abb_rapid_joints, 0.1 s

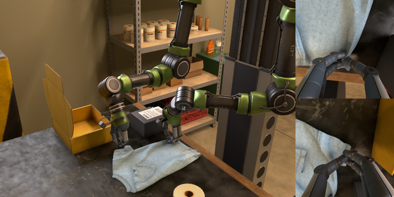R joints -1 5 90 36 -93 94, 496 -157 894, 0 -6 -100, -1 -100 6, 0, tips 0 -2 143, 12 4 146, -12 4 147. L joints -48 -10 101 29 -62 131, 287 -84 866, -1 0 -100, 0 -100 0, 0, tips 0 5 142, 12 -6 144, -12 -6 144. Torso joints 760. Base. Camera 1047 750 1612, -54 -71 -44, -80 61 0
T_ROB_R: MoveAbsJ [-1.1,5.1,89.6,36.4,-93.0,94.2], vmax, fine, tool0;
T_ROB_R: g_MoveTo 0.0;
T_ROB_R: Set_thumb [0.0,-1.6,142.9];
T_ROB_R: Set_index [11.5,4.0,146.2];
T_ROB_R: Set_middle [-11.5,4.1,146.6];
T_ROB_L: MoveAbsJ [-48.4,-10.4,100.7,29.4,-61.6,130.8], vmax, fine, tool0;
T_ROB_L: g_MoveTo 0.0;
T_ROB_L: Set_thumb [0.0,5.1,141.5];
T_ROB_L: Set_index [11.5,-5.8,144.0];
T_ROB_L: Set_middle [-11.5,-5.7,144.0];
Set_torso [759.6];
Set_base [0.0,0.0,0.0];

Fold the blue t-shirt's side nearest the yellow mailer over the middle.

T_ROB_R: MoveAbsJ [-1.3,5.1,90.3,35.8,-93.4,94.6], vmax, fine, tool0;
T_ROB_R: Set_thumb [0.0,2.5,140.8];
T_ROB_R: Set_index [11.5,-2.5,143.2];
T_ROB_R: Set_middle [-11.5,-3.4,143.0];
T_ROB_L: Set_thumb [0.0,-16.9,127.7];
T_ROB_L: Set_index [11.5,13.3,134.0];
T_ROB_L: Set_middle [-11.5,12.8,134.2];
